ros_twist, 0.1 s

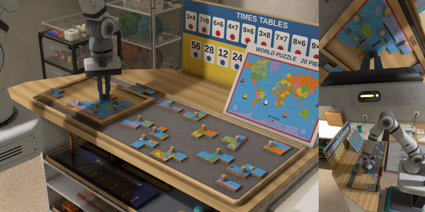R 482 59 40, 0 0 -100, -85 53 0, 10. Base. Camera -355 -1034 667, 63 64 -44, 71 -71 0

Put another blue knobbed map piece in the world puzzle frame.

twist: {linear: {x: -0.010, y: 0.009, z: 0.006}, angular: {x: 0.00, y: 0.00, z: 0.00}}
gripper: {position: 0.006}
cmd_vel: {linear: {x: 0.000, y: 0.000}, angular: {z: 0.00}}
